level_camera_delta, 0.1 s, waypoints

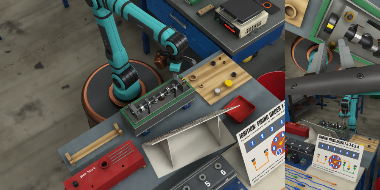R 72 1389 1110, 0 100 0, -25 0 -97, 23. Camera 1553, -6 81 58, 100 7 0

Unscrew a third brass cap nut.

R500500499500499500477
